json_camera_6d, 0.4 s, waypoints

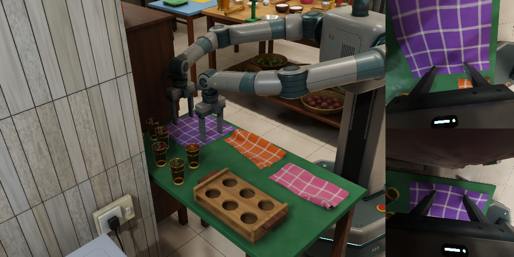R -44 -48 1769, 6 85 53, 76 -38 53, 85. L 81 27 1634, 6 85 52, 76 -38 53, 85. Base. Camera 1648, -7 -85 -52
{"right": {"position": [-0.044, -0.048, 1.769], "rotation": [-0.647, -0.366, 0.669, 0.760, -0.382, 0.525], "gripper": 0.085}, "left": {"position": [0.081, 0.027, 1.634], "rotation": [-0.645, -0.365, 0.672, 0.762, -0.379, 0.525], "gripper": 0.085}, "base": [0.000, 0.000, 0.000]}

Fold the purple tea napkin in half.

{"right": {"position": [-0.043, -0.043, 1.772], "rotation": [-0.647, -0.366, 0.669, 0.760, -0.382, 0.526], "gripper": 0.085}, "left": {"position": [0.082, 0.031, 1.637], "rotation": [-0.645, -0.364, 0.672, 0.762, -0.379, 0.525], "gripper": 0.085}, "base": [0.000, 0.000, 0.000]}
